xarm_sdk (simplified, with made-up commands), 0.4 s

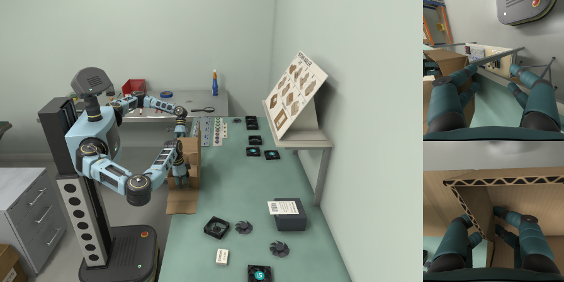R 443 -123 820, 16 -3 -99, 12 99 -1, 0, tips 21 -9 130, 19 6 127, -19 5 128, -19 -9 129. L 416 220 834, -8 -65 -76, 10 75 -66, 52, tips 19 34 131, 19 -34 131, -19 -34 131, -19 35 132. Base. Camera 509 -1251 1698, 6 87 -49, 100 -8 -3
right.set_servo_cartesian([443.3, -122.5, 820.5, -179.4, 9.4, 173.2])
right.set_gripper_position(0)
right.move_thumb(21.5, -8.8, 130.2)
right.move_index(18.6, 5.7, 127.3)
right.move_middle(-18.6, 5.5, 127.6)
right.move_ring(-18.6, -8.7, 128.7)
left.set_servo_cartesian([416.0, 220.5, 834.0, -139.1, 0.2, 172.8])
left.set_gripper_position(398)
left.move_thumb(18.6, 34.2, 131.3)
left.move_index(18.6, -34.3, 131.1)
left.move_middle(-18.6, -33.8, 131.0)
left.move_ring(-18.6, 34.8, 131.6)
base.move(0.0, 0.0, 0.0)

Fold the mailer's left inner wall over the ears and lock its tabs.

right.set_servo_cartesian([442.2, -120.1, 811.6, -180.1, 10.0, 172.8])
right.move_thumb(21.8, 3.6, 125.8)
right.move_index(18.6, -10.2, 118.3)
right.move_middle(-18.6, -7.6, 120.4)
right.move_ring(-18.6, 6.9, 120.4)
left.set_servo_cartesian([447.7, 174.6, 895.5, -163.7, 0.2, 172.0])
left.set_gripper_position(397)
left.move_thumb(18.2, 34.2, 131.3)
left.move_index(18.6, -34.0, 131.1)
left.move_middle(-18.6, -34.6, 131.5)
left.move_ring(-18.6, 34.6, 131.6)
base.move(0.1, 0.1, 0.0)
